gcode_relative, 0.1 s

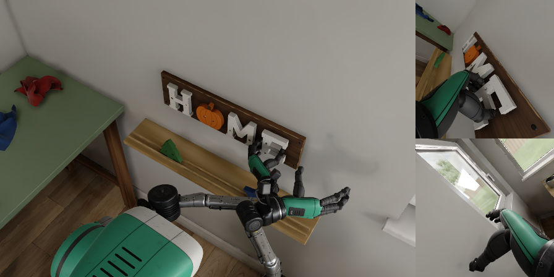R 537 -247 453, 100 -4 -7, -3 -100 6, 96, tips 15 -18 120, 21 111 121, 4 111 123, -13 111 119, -28 109 99. L 697 -27 264, 99 1 -12, 1 -100 0, 58, tips 15 -9 124, 20 -82 125, 4 -83 125, -12 -83 122, -27 -77 109. Base. Camera -154 -350 1428, 52 35 -78, 55 -83 0

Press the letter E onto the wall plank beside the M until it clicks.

T2 G91 G1 X-1.8 Y0.1 Z-0.2 A0.2 B-0.2 C0.2 S42.6
T2 M100 (index) 0.1 -1.0 0.5
